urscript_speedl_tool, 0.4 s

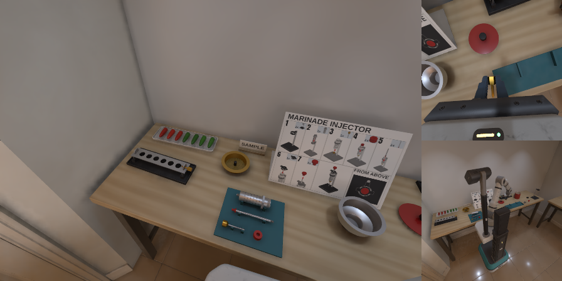R 699 524 155, 19 94 29, 84 0 -55, 17. Base. Head 16 43. Camera 693, 0 68 73, 100 0 0

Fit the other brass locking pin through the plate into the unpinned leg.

speedl(in_tool([-0.001, -0.002, -0.001, 0.00, 0.00, 0.00]), a=5)
rq_move(255)
set_base([-0.132, -0.012, 0.207])
set_head([0.00, 0.00])
